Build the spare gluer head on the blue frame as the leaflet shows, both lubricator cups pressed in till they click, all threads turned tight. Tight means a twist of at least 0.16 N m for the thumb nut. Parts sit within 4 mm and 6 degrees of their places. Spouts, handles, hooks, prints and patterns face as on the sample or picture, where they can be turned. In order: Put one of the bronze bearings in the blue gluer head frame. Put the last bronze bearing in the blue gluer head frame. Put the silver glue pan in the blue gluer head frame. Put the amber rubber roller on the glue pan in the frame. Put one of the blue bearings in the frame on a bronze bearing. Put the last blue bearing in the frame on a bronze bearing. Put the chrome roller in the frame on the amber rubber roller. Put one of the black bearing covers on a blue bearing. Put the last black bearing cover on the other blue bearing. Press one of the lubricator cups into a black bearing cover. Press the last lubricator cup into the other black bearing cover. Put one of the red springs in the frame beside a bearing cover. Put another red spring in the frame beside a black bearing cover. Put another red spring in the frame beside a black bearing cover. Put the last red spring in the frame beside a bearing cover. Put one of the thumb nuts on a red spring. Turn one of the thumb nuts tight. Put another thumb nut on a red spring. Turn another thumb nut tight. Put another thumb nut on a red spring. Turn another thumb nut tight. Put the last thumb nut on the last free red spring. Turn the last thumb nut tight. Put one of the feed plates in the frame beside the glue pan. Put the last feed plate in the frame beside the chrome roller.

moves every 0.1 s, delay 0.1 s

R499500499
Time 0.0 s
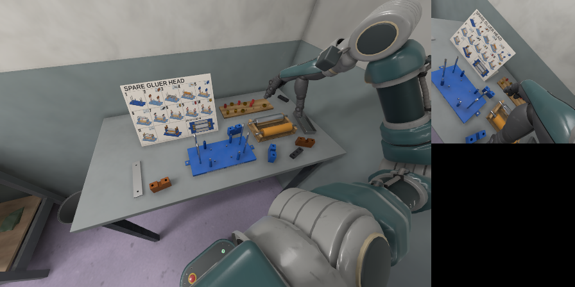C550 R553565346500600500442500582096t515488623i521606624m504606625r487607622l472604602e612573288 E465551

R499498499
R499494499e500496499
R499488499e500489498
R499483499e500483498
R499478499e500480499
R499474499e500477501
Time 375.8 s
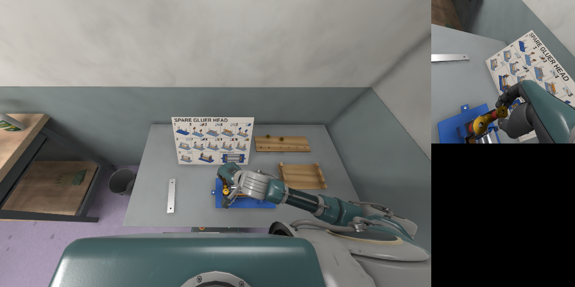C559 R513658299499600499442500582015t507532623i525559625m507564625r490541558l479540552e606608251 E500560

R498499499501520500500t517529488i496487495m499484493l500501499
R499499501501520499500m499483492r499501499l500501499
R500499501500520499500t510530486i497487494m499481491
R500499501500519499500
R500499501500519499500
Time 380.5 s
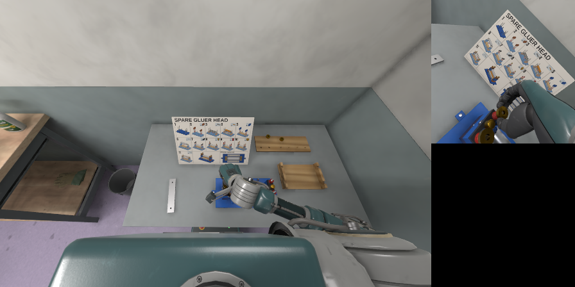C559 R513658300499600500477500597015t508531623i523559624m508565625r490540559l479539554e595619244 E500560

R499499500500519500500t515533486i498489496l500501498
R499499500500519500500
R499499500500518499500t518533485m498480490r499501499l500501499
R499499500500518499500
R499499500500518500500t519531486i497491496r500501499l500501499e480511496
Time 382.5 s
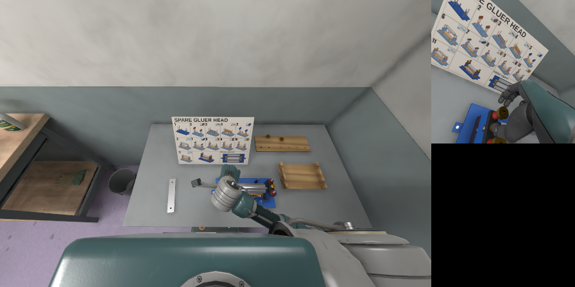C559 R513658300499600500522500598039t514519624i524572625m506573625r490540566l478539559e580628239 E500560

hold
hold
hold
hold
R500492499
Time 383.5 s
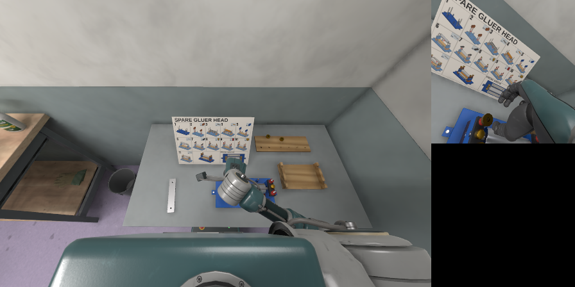C559 R518647305499600500519500598037t515521625i524573625m506573625r490540566l478539559e582627243 E500560

R534494537500494500500
R535498538500494500500
R535500537500494500500
R535501537501495500500
R535501537501495500500
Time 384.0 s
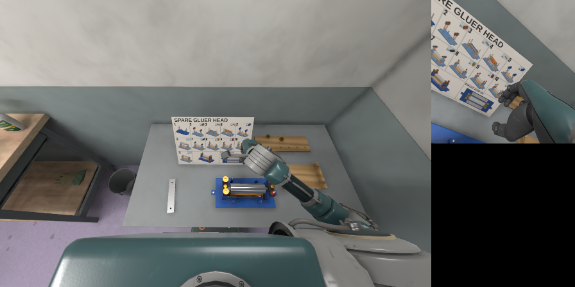C559 R536646324500600500508500600038t515520625i524573625m506574625r490540566l478539559e597616250 E500560

R535501538501494500500
R535501537500494500500
R535502537500495500500
R534501537501495500500
R534501537501494500500
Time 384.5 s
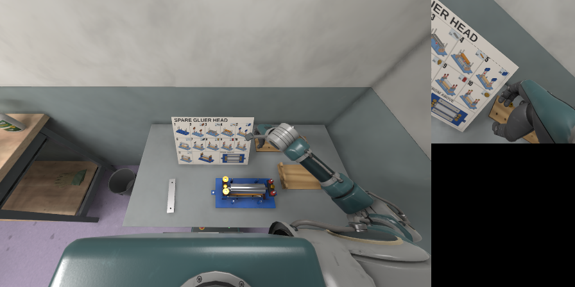C559 R554647345500600499499501600038t515520625i524573625m506574625r490540566l478539559e607605255 E500560

R535501537501494500500
R535503537501495500500
R534506536501495500500
R533511535500494500500
R530519532500494500500
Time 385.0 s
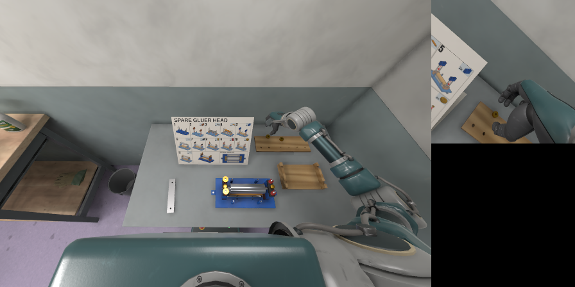C559 R572649365499600500488500599038t515520625i524573625m506574625r490540566l478539559e608600263 E500560

R525528528501495499500
R518539520501495499500
R512545512501494499500
R506550505501494500500
R502549501500495500500
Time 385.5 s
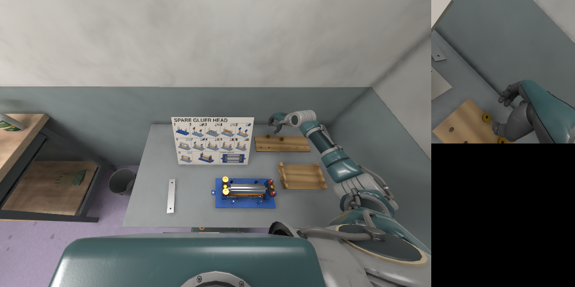C559 R584667377500600500478500598038t515520625i524573625m506574625r490540566l478539559e602603272 E500560

R499540499500496499500
R498527499
R499513499501499499500
hold
hold
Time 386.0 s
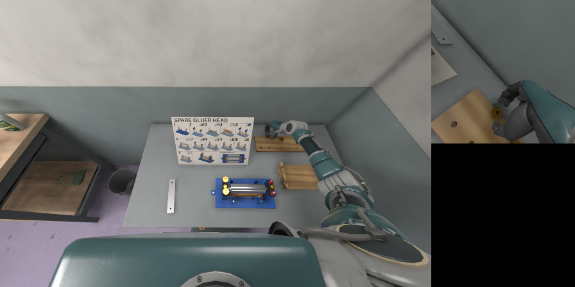C559 R584683377500600501473499596038t515520625i524573625m506574625r490540566l478539559e594608276 E500560

R498499499500500500500
R498499499
R499499499
R500503502
R501508505t500502500
R501515507t501507499i500498500m500497499
R501518506t500501500m500498500
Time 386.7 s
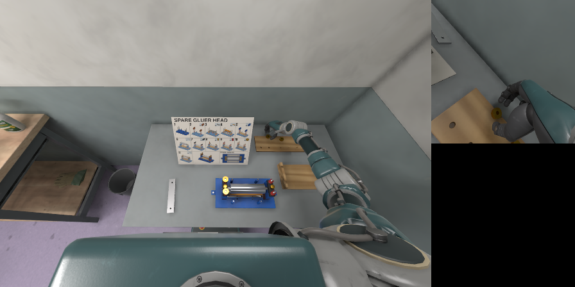C559 R585684379500600501473499596038t515520625i524573625m506574625r490540566l478539559e592608278 E500560

R500515503500500500500t500499500i500499500
R499509499
R499503498
hold
hold
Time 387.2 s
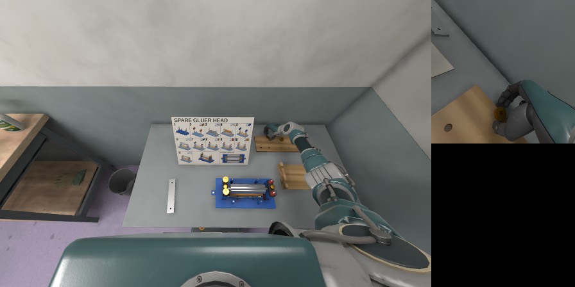C559 R585691380500600500473500596035t515522624i524572625m506572625r490540566l478539559e587609283 E500560

Rt500503500i500498500m500497500
Rt500505500i500495500m500495500
Rm500495500
Rt500505500i500495500m500495500
Rt500501500i499500500m500499500
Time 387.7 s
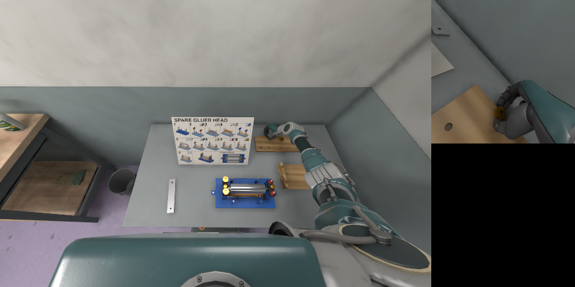C559 R585691381500600500473500596025t515526625i524566625m506566625r490540566l478539559e587609283 E500560

Rt501510497i499496499m500496498r500500499
Rt502522493i499490497m500490496r500500497l501501498
Rt503532487i498484495m499485494
Rt503531487i498483494m499485494r500500497l501501497
Rr500500497
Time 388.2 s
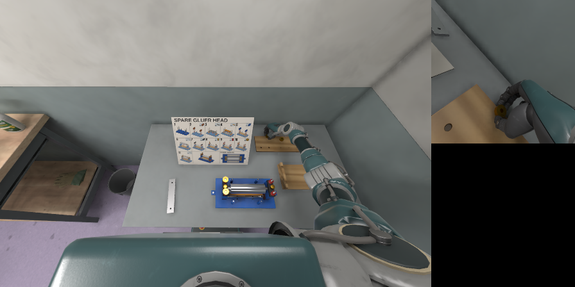C559 R585691380500600500473500596016t516532623i523565625m506562624r490540563l479540557e587609283 E500560

Ri498483494r500500497l500500498
Rt503527489i498484495m500488495r500500497l500500498
Rt502523491i498487496m500490495l500500498
Rt501518494i498490497m500492497r500501497l500501498
Rt501513496i498492498m500495498l500501498
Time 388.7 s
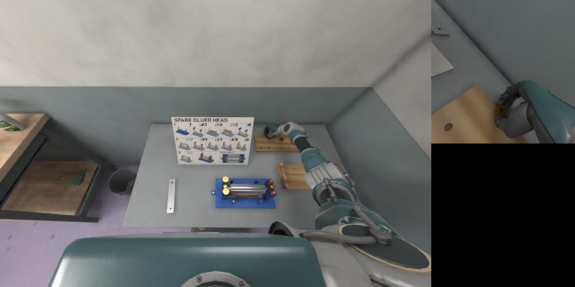C559 R585691380500600500473500596016t516532623i524564625m506562624r490540559l479540554e587609283 E500560

R499498499t500510497i499494498m500496498l500501498
R499497499t500508498i499495499m500497499r500501498
Rl500501499
Rt501515496i499492498m499494498r499502499
Rt502517495i499491497m499493497
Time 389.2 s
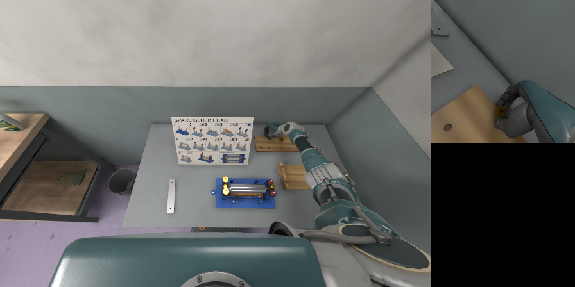C559 R585691381500600500473500596018t515531624i523564625m507563625r490542556l478542551e587609283 E500560

Ri499490497m500492497
R498495498t502514495
R498490498500499500500t501514496i499491498m500493498
R499480498500496500500t501513496m499494498
R499466499500492500500i498492498
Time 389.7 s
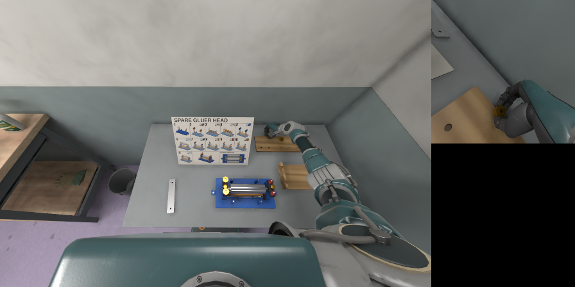C559 R585689380500600500472500596017t515531624i524564625m506562625r490543556l478542551e588609282 E500560

R499454499500488500500t501510497i499494498m500496498e522483496
R498448498500485500500t501508498i499495498m500497499
R496447495500483500500t501507498
R493448492500483501500t501508498
R488451486500483501500t501511497i499493498m500495498
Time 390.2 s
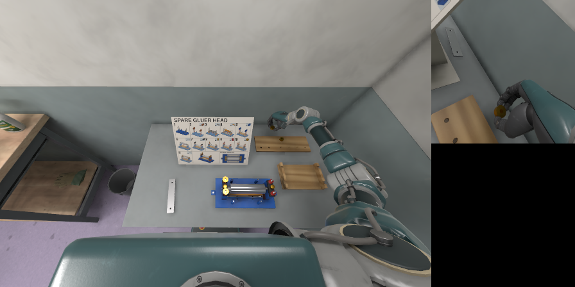C559 R584665379500600501450500586018t516530624i524564625m506562625r490543556l478542551e599601279 E500560

R482456479500483500500t501513496i499492498
R475465471500483500500t501514496m500494498
R471474465500484500500m500495498
R467483461500484501500t501513497
R466489459499483501500t501512497i499493498
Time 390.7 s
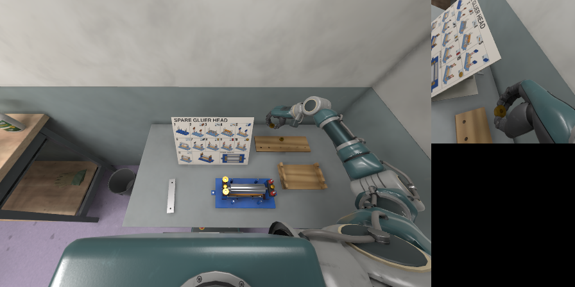C559 R572646364500600501425499566017t515531624i524564625m506562625r490543556l478542551e609594270 E500560

R465493459499483501500t501511497m500496498e510493485
R465494459500483500500t501509498i499494499m500497499
R465495459500484500500t501507498i499495499m500498499
R465495458499484501500t501506499i499496499
R465494459499483501500t501505499m500499500r500500501l501499501
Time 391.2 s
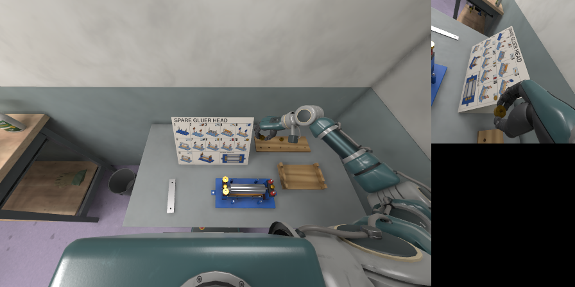C559 R556643345500600501410499543018t516530624i524564626m506563625r490543556l478542551e614592264 E500560

R465494459500483500500t500504499i499497499r500499502l501499502
R465495459500484500500t500503499i500498499r500499503l501499503
R465495459499484500500t500502499m500500499r500499503
R465495459499483501500t501503499r500499503l500499502
R464496459500483501500t501507498i499496499m500498499
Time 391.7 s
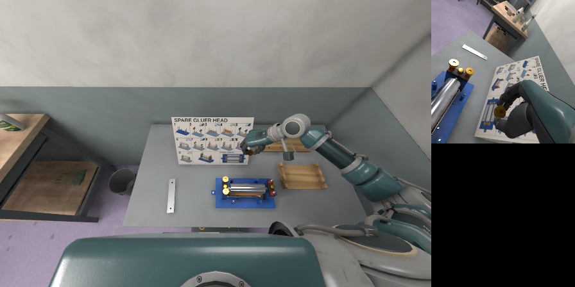C559 R539641324500600500401500514020t515529624i524564625m506563625r490542560l479541554e615592260 E500560

R465500459500484500500t501513497i499493499m500495499r501500500
R467505461500484500500t502522493i498489497m500490497r500501498l501501499
R472510467499485500500t503526490i498486495m499488495l501501498
R480513477499488500500t502520493i498488496m499491496r499501497
R488511487500493500500t501514496i499491497m500494498l500501498
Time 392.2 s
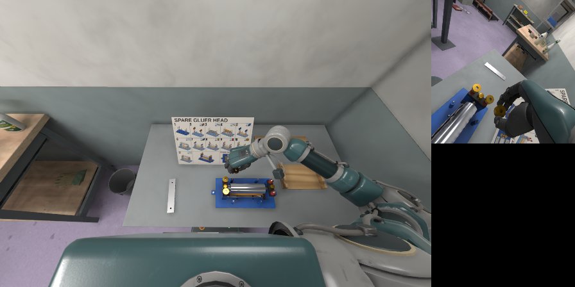C559 R523643305499600500401499486016t516532624i524564625m506561625r490542559l479541554e611597262 E500560

R495506494t501510497i499493498m500496498r500501498
Rt501507498i499495498m500498499r500501498l500501498
Rt501505499i499496499m500499500l500500499
Rt501504499r500500501
Rt501508498i499495499m500497499l501499501
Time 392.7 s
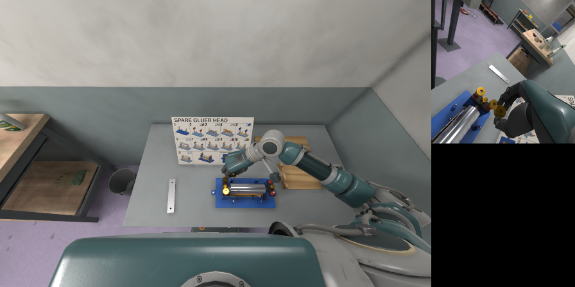C559 R521645302499600500402499482019t516530624i524564625m506562625r490543556l478542551e609600262 E500560

Rm500498499r500500501
R499501500t500506499
hold
hold
Rt500505499i500496499m500499500r500499500
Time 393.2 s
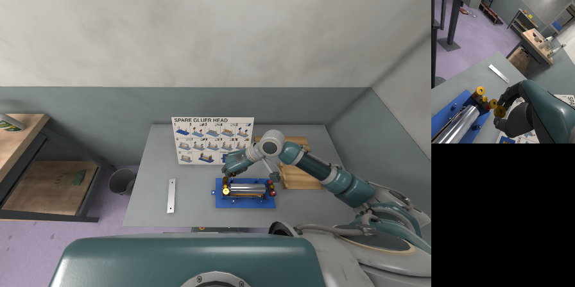C559 R521646303499600500402499482019t516530624i523564625m506562625r490543557l479541552e609600262 E500560

Rt501504499i500497499r500499501l500500501
Rt501503499i500498499m500500499r500499502l500500502
Rt500502500r500499503l500499503 B498495500
Rm500501500r500499503 B495486500
Rt500507498i499496499m500498500l501499502 B491476500
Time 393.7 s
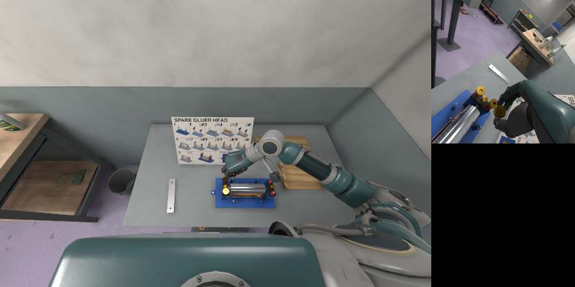C559 R522646303499600500402499482020t515529625i524564625m506563624r490541560l478540555e610600262 E500560

Rt501512497i499494499m500496499r500500499l501500500 B488467500
Rm500495499r500501497l501501498 B486460500
B484455500
Rt501507498i499495499m500497499r500501497l500501498 B483453500
Rt501505499i499496499m500498499l500501498 B483453500
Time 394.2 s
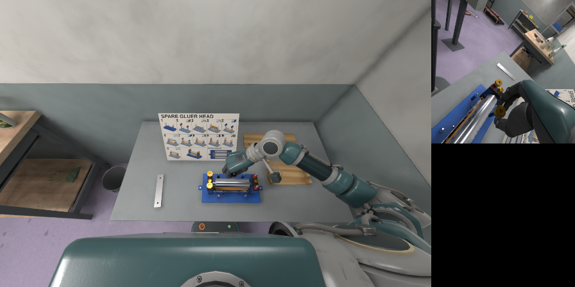C559 R522646303499600500402499482018t515531624i524564626m506562625r490542559l479541553e607599262 E500560

Rt501504499r500500499l500500499 B484455500
Rt501503499i500497499m500499499r500500501l500499501 B486459500
Rr500499503l500499502 B488466500
Rt500503499i500498499m500501500r500499503l501499503 B491474500
Rt500505499i499497499m500499500r500499503 B494483500
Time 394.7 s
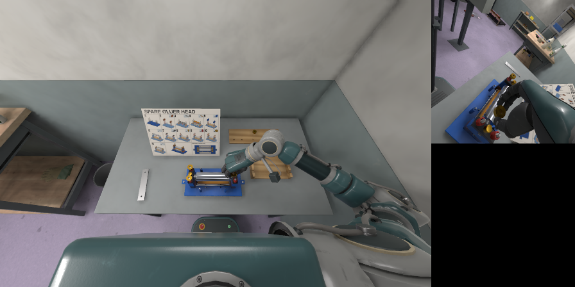C559 R520646303499600500402499482019t516529624i524564625m506562625r490541559l478540554e607600263 E500560

Rt501509498i499495499m500497499r500500501 B497492500
Rt502513496i499493498m500495498r499501498l500501499
Rt502513496i499492498m500495498l500501498
Rt501511497i499493498r500501497
Rt501510498r500501497l500501498
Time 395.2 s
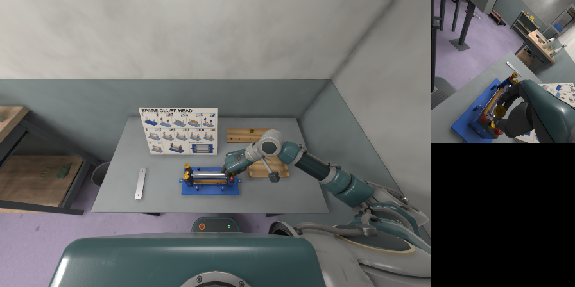C559 R521646303499600500402499482017t516531624i524564625m507562625r490542559l479541554e609600262 E500560

Rm500496499l500501498
Rt501509497i499494498m500497499r500501498
Rt501507498i499495499m500498500
Rt501505499i499496499m500499500r500500501
Rl501499501
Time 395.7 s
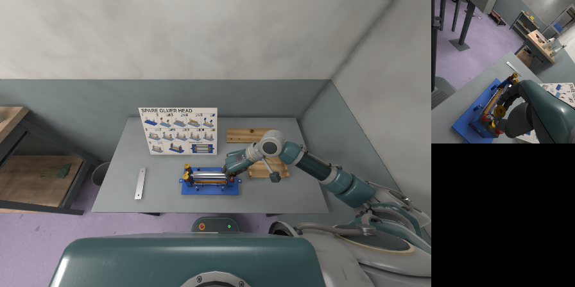C559 R521646303499600500402499482018t516530624i524564625m507562625r490543556l478542552e609600262 E500560

Rt501504499i499496499r500499502
R500503498i499497499r500499502l501499502
R501509497t500503499m500500499r500499502l500499502
R501514496i500498500r500499503l500499502
R500516497t500506499i500496500m500499500l500500502
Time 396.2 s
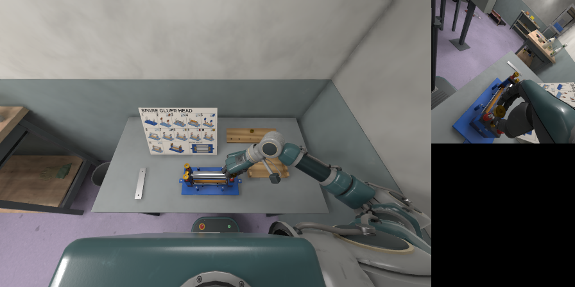C559 R522649302499600500402499482020t516529624i523565625m507563625r490541560l478540554e609600260 E500560

R499513498t501510497i499494498m499496499r499500500l500501500
R498506499t501513496i499492497m499494498r500501498l500501498
Rt501509498i499494498m500496499r500501497
R499499499500500500500t501507498m500498499l501501498
Rt501508498m500497499r500501498l500501498
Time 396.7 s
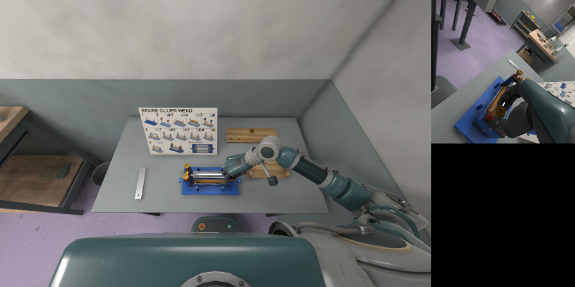C559 R522653302499600500402499482018t516530624i524564625m506562625r490542559l478541553e609601260 E500560

Rt501508498i499495499m500498499r500501498
R499501500t501507499l500500499
R498503502
R498504503t501506499l501500500
R498503501t501505499i500496499m500499500r500500501l501500501
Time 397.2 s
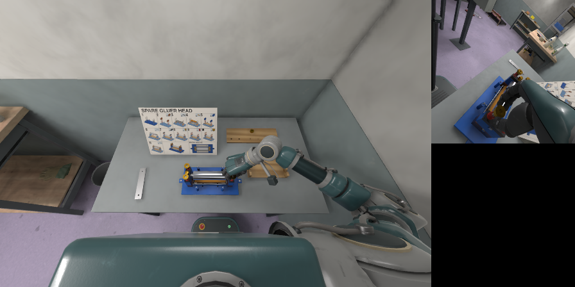C559 R522654303499600500402499482018t516530625i523564626m506562625r490543557l478542551e608602260 E500560

R498502499t501504499i500497499r500499502l501499502
R499503499t500503499m500501500r500499503l500499503
R499505499i499498499r500499503l500499503
R499506499t500502500r500499503
R499505499t500504499m500499499l501499502
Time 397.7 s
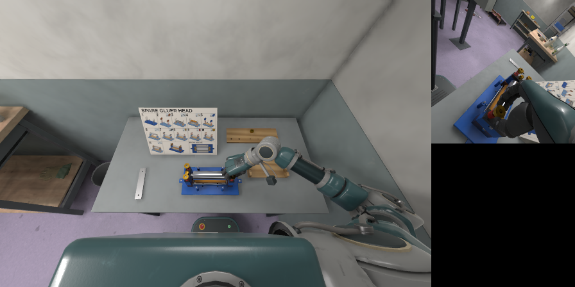C559 R521656303499600500402499482020t515529625i523565625m506563625r490541561l478540555e608603260 E500560

Rt501507498i500495499m500497499l501500500
Rm500496499r500501498l500500499
Rt501509498i499493499m500495499l500501498
Rt501510497i499493498r500500497l500501498
R499500499500509500500t501509498r499501497l500501498
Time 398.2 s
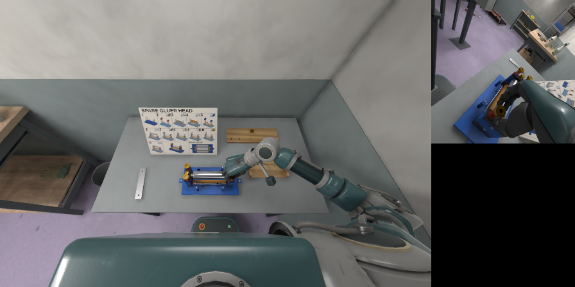C559 R522656303499600500402499482018t516531624i524565626m507563625r490542560l479540554e608603260 E500560

R499500499500530500500t501506499i499495499m500497499l500501498
R499500498500547500500t501505499i499496499m500498499
R499500498500553500500t501504499i499497499m500499499r500500501l501500500e501508457
R498500499500553500500r500499502l501499501
R497500499500554500500t502503499r500499502l501499502e470534447
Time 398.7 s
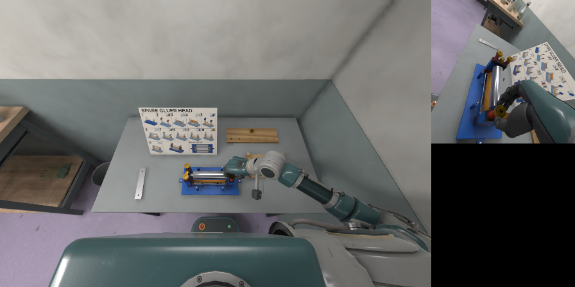C559 R521656303499600500411499545019t515530624i524564625m507563625r490542558l479541552e610603248 E500560

R497500500500554499500t502505499r500499502l500499502
R498500499500554499500t503510498i499496499m500497499r500500501
R498500499500554499500t504515496i499494498m499495498r500501499l500500499
R498500500500555499500r500501497l500501498
R498500500500555499500t504513497i499494499m500496499
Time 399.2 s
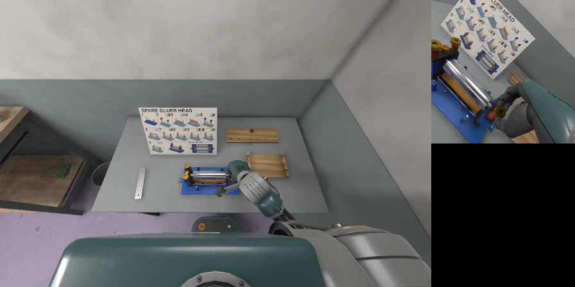C559 R521657303498600500486500599018t515530624i523563625m506562624r490542559l478540554e585623222 E500560

R498500500499554499500t504512497r500501498l500501498e429520493
R498500501499554499500t502507498i500497499m500498499l500500499e445515515
R498501502500554499500t499500500i500499499m499499499r500500501l500500501e442512518
R498500501500544499500t500499500i500501500m499501500
R497500500499524499500t501500500i500502500m500502500
